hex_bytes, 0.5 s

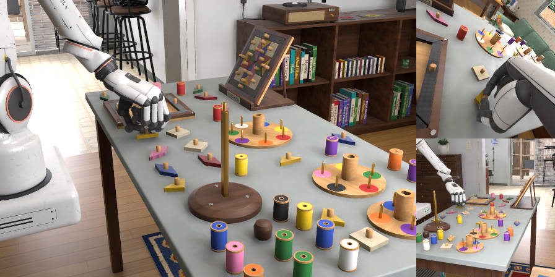R -172 475 1222, 5 100 0, 99 -5 -14, 0, tips 25 50 154, 27 78 156, 9 61 99, -14 57 88, -30 57 79. Base. Camera 1246, -1 37 93, 100 1 0

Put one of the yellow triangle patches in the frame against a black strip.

AA97C15E48117FC7ABFFF8008008008008008008018047B97F68147B67F18147CB800800800
